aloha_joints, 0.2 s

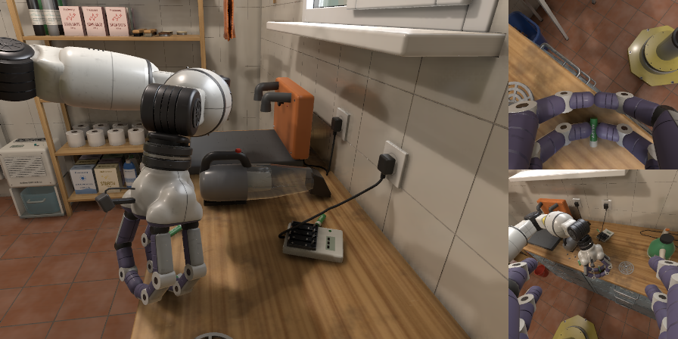R joints 89 24 -44 115 -84 82 -61, 530 66 470, 16 76 -63, 92 -34 -18, 202, tips 29 -117 235, 29 116 235, -29 116 235, -29 -116 235. L joints 68 61 -66 123 -91 80 -131, 577 290 12, 8 -33 -94, -98 16 -14, 0, tips 29 12 210, 29 -10 210, -29 -15 211, -29 18 211. Torso joints 594. Camera 977 36 476, -51 74 -43, 82 58 1
[1.182, 1.059, -1.158, 2.151, -1.593, 1.402, -2.285, 0.00, 0.029, 0.012, 0.210, 0.029, -0.010, 0.210, -0.029, -0.015, 0.211, -0.029, 0.018, 0.211, 1.549, 0.422, -0.776, 2.015, -1.470, 1.424, -1.059, 1.00, 0.029, -0.117, 0.235, 0.029, 0.116, 0.235, -0.029, 0.116, 0.235, -0.029, -0.116, 0.235, 0.594]

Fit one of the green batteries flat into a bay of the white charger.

[1.191, 1.059, -1.152, 2.152, -1.583, 1.410, -2.279, 0.00, 0.029, 0.011, 0.210, 0.029, -0.008, 0.209, -0.029, -0.011, 0.210, -0.029, 0.015, 0.209, 1.549, 0.422, -0.776, 2.015, -1.470, 1.424, -1.059, 1.00, 0.029, -0.117, 0.235, 0.029, 0.116, 0.235, -0.029, 0.116, 0.235, -0.029, -0.116, 0.235, 0.594]
